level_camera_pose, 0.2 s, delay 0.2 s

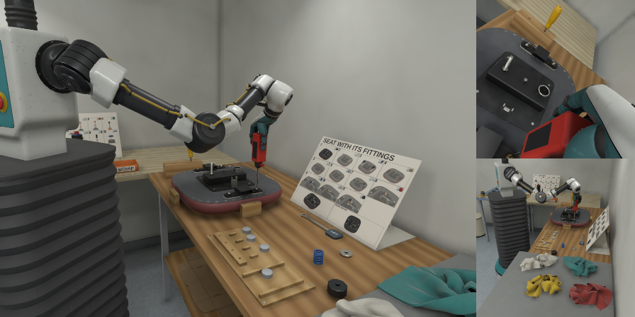R 80 245 1106, -2 100 0, -42 -1 91, 36, tips 10 20 124, 21 70 125, 5 73 125, -13 66 122, -27 68 109. Base. Camera 473, 0 26 97, 100 -2 0
R520561527498600500458499591036t500500500i500500500m500500500r500500500l500500500 B500500500

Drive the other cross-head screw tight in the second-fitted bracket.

R520561527499600500453500588021t514536488i499482494m500487496r501500500
